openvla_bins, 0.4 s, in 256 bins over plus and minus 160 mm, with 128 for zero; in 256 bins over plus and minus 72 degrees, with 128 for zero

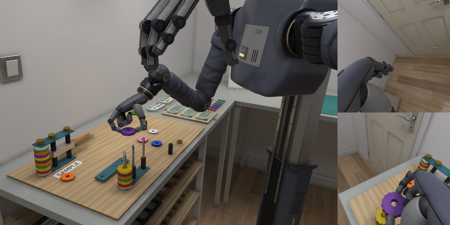R -127 67 901, 3 99 -12, -99 1 -15, 27, tips 17 18 107, 16 75 107, 6 45 63, -10 42 56, -22 42 51. L 30 -72 376, -4 94 35, 95 -7 29, 96, tips 15 12 123, 21 -106 124, 4 -106 125, -13 -107 122, -28 -104 102. Camera 1423, 4 -94 -35

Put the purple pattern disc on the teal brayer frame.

120 157 124 127 132 129 30 128 128 128 128 128 128 128 128 128 128 128 128 128 128 128 128 128 128 128 128 128 255 128 128 128 128 128 128 128 128 128 128 128 128 128 128 128
